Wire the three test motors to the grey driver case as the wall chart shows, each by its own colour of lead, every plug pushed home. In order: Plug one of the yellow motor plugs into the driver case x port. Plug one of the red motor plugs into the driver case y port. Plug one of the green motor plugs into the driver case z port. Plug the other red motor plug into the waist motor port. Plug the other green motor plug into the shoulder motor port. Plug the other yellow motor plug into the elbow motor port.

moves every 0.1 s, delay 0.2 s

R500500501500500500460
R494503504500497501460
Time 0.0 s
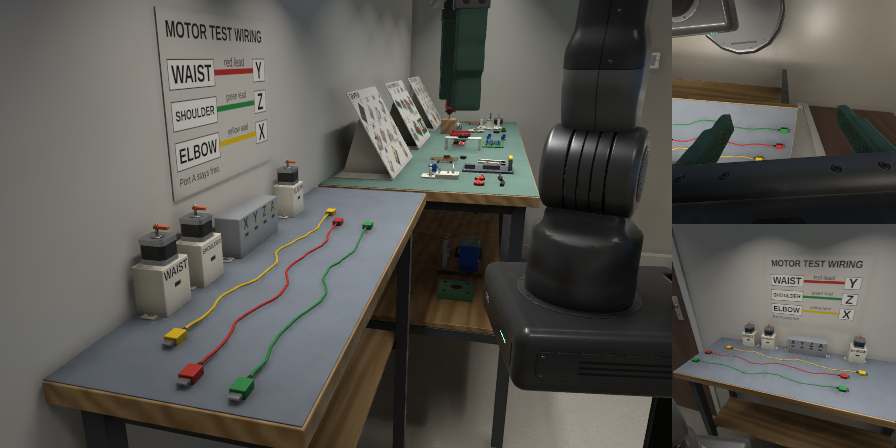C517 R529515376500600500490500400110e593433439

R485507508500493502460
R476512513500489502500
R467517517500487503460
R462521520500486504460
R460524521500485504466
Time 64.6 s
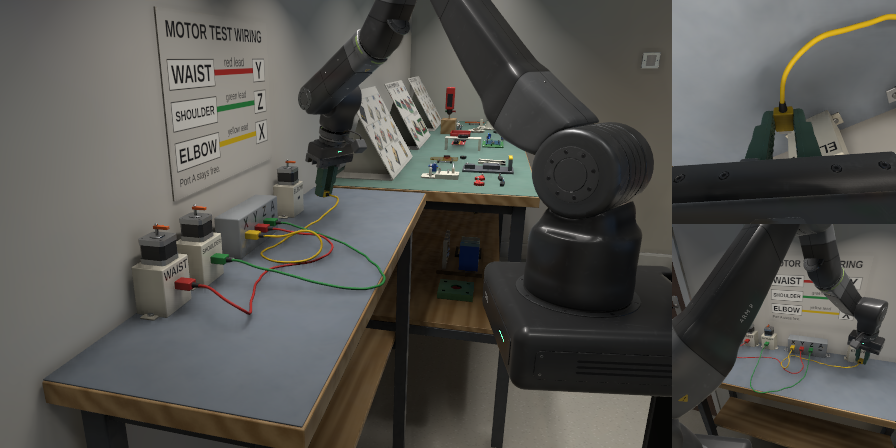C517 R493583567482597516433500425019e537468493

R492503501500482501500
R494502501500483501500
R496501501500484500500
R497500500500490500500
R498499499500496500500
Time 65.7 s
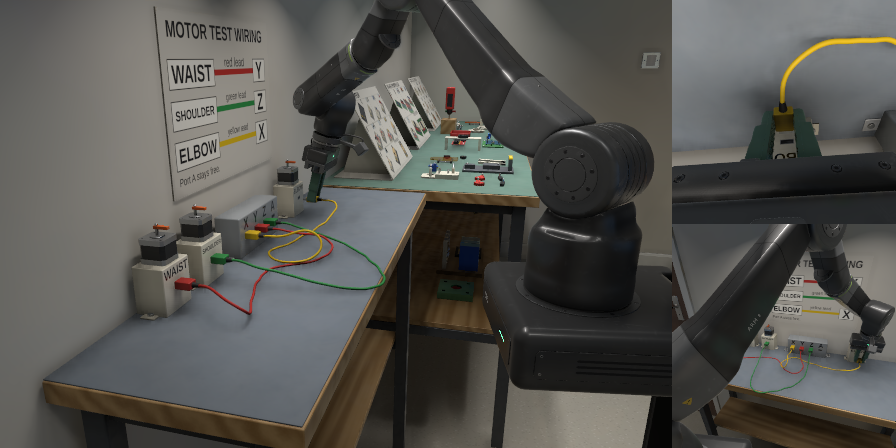C517 R487586568476597506472500404019e535473498

R494498501
R494499501
R495499501
R495499501
R493499501
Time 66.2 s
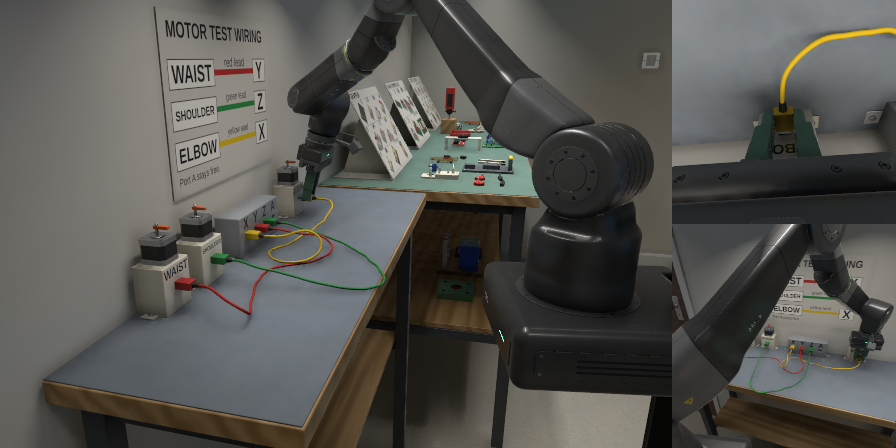C517 R484586569476597506472499404019e533475498

R491499502
R491499502
R491499502
hold
hold
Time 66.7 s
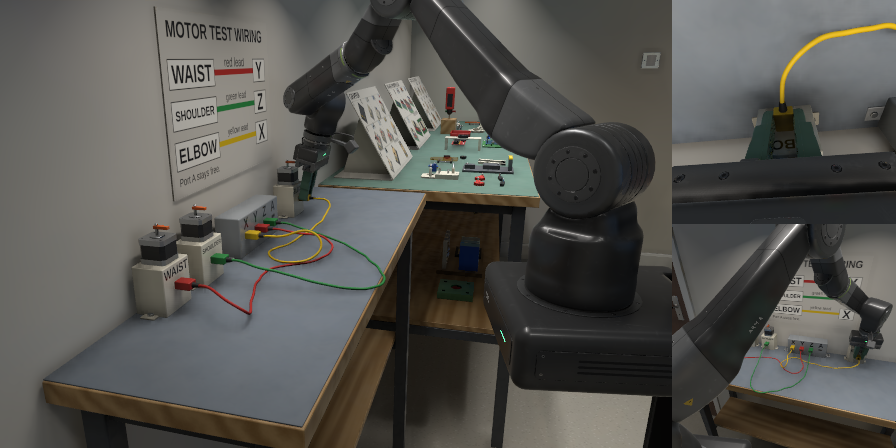C517 R482586570477597506472499404019e532477498

R499499500
R502499499
R503499498501500501500
hold
hold
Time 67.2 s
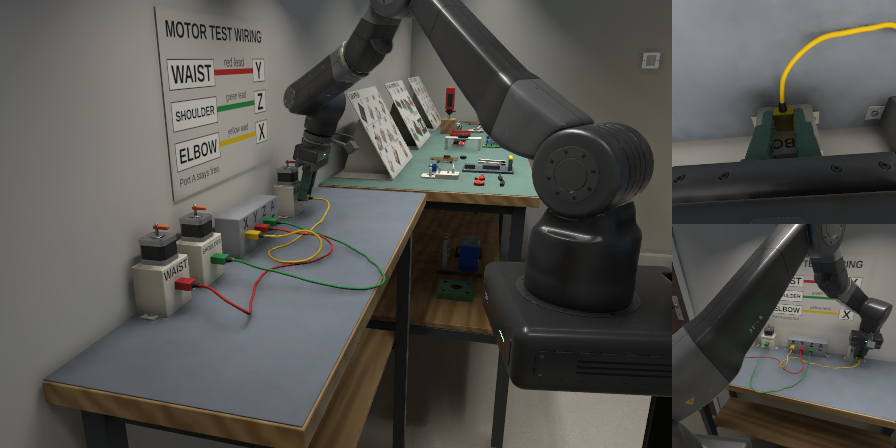C517 R482586570476597507472500404019e532476498

R502499498500499500516
hold
hold
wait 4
R502498499
hold
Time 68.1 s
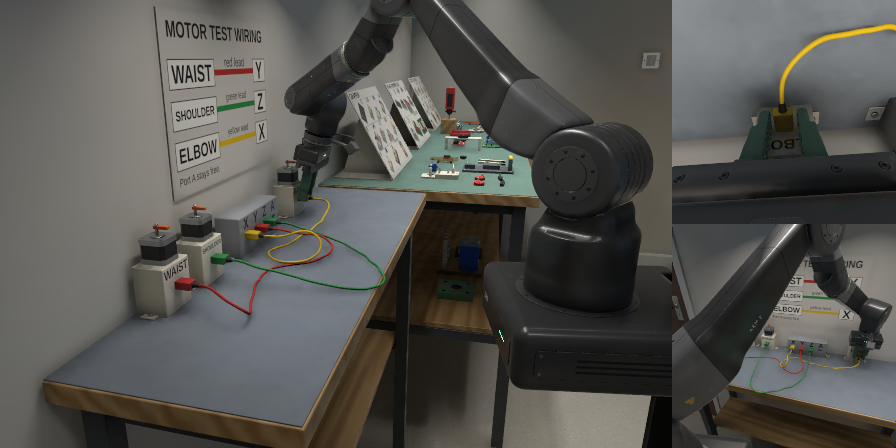C517 R482586570476597507473500404035e533475498

hold
hold
R504491498
R509482496
R515473495
R520469494
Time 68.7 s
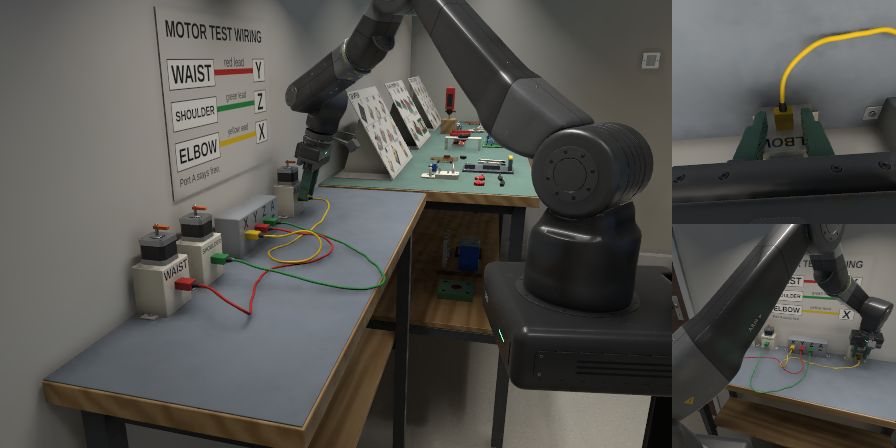C517 R483583569476597507473500404035e533475498

R524466493
R526466491
R528467491
R529469491
R527472491
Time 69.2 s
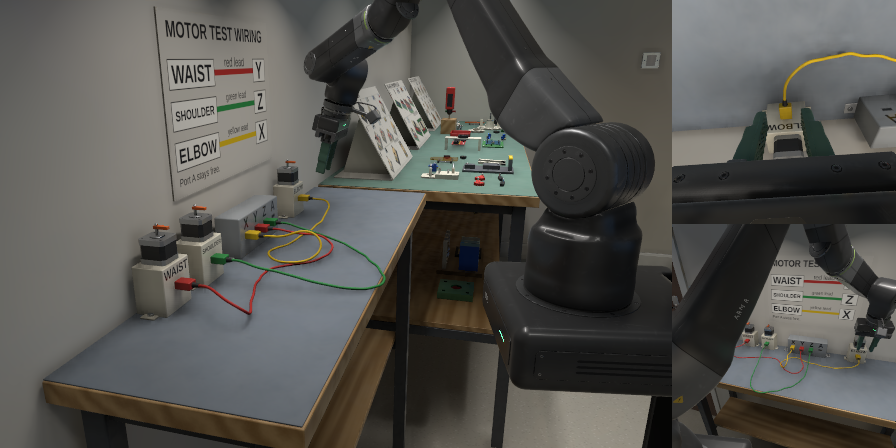C517 R495566566476597507473500404035e543462491

R525476492
R519482494
R513488495
R507494497
hold
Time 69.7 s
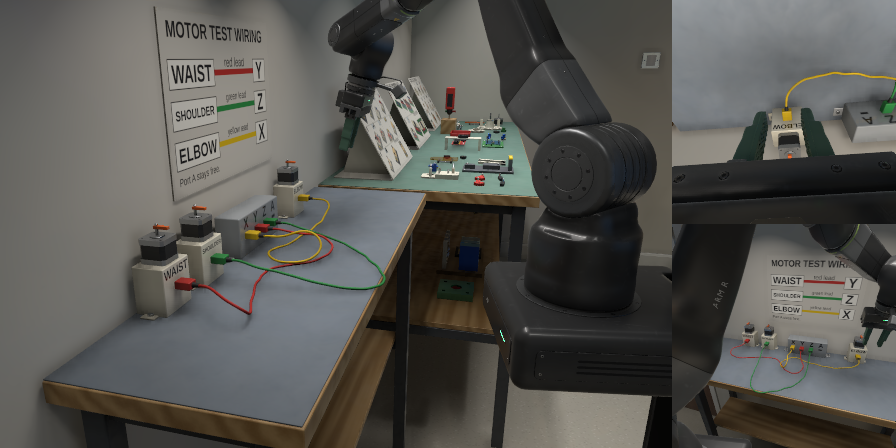C517 R508554563476597507473500404035e553452484

hold
hold
hold
hold
hold
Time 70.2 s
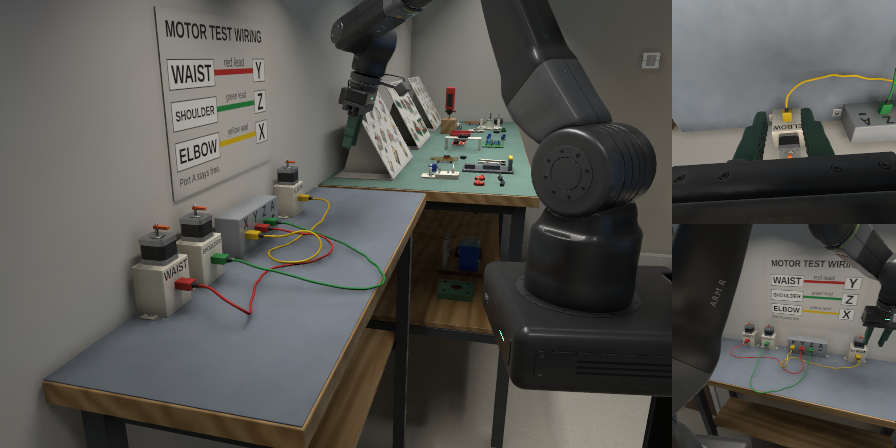C517 R509553562476597507473500404035e554451483

hold
hold
hold
hold
hold
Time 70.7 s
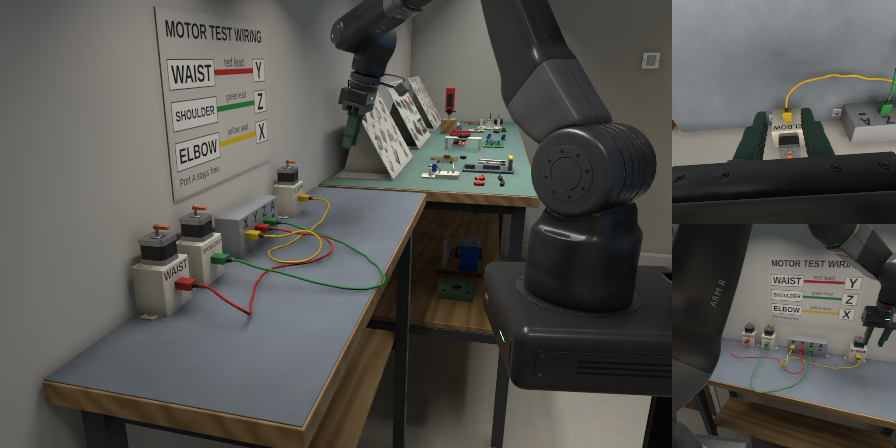C517 R509553562476597507473500404035e554451483

done
